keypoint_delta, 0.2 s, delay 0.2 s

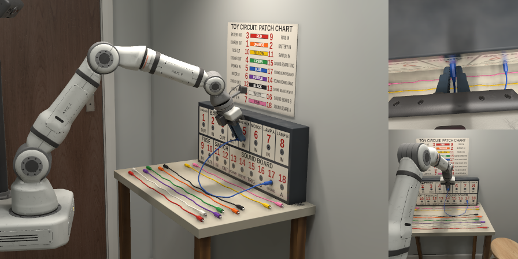R 162 418 1899, 43 87 24, 48 0 -88, 11. Base. Camera 592, 0 20 98, 100 -1 0

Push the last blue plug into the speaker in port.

R499499499495500510506501490
